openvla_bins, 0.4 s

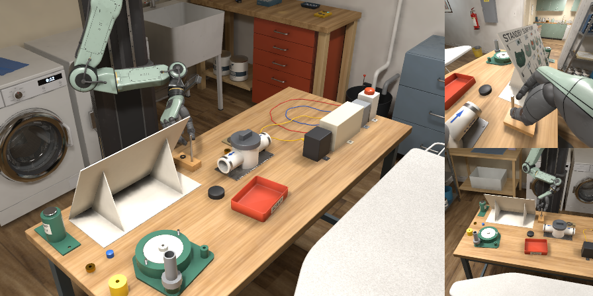R -128 -34 1663, 45 88 17, -59 43 -68, 12, tips 19 34 148, 21 78 150, 8 53 90, -13 49 80. Base. Camera 1819, -1 -85 -53

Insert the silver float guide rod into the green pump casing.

134 140 130 128 128 128 11 128 132 128 128 124 127 128 128 128 128 128 128 128 128 128
